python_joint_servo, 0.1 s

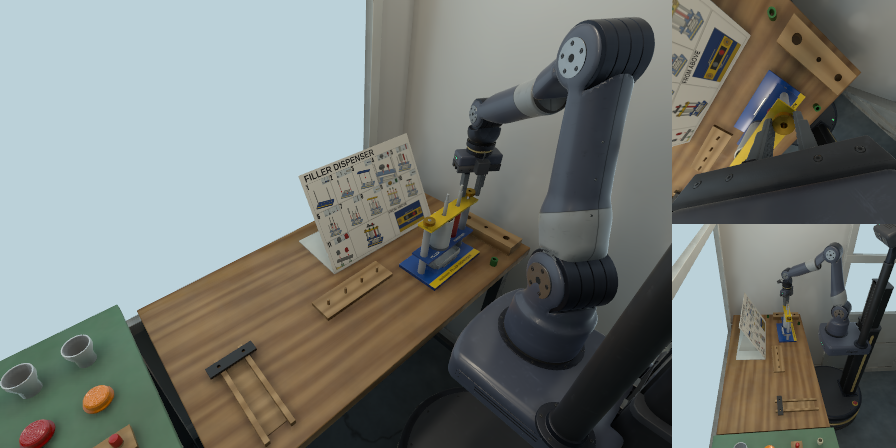R joints 32 24 96 0 60 4, 398 -212 211, 0 0 -100, -59 -81 0, 29. Torso joints 527. Base. Camera -39 610 778, 62 -49 -62, -64 -77 -3
arm.servo_j([0.559, 0.419, 1.669, -0.003, 1.052, 0.074])
arm.gripper.move(0.029)
torso.move(0.527)
base.move(0.000, 0.000, 0.000)

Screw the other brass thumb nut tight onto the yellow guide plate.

arm.servo_j([0.558, 0.430, 1.676, -0.003, 1.033, 0.075])
arm.gripper.move(0.019)
